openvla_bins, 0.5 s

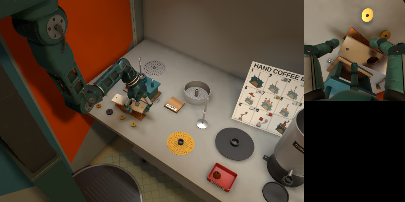R -66 26 1258, 2 66 75, -89 -33 32, 78, tips 0 -47 152, 41 24 153, -41 24 152. Base. Camera 1774, -2 -66 -75

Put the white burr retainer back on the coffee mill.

128 128 128 128 128 128 113 128 134 128 124 125 128 132 125 128 128 128 128
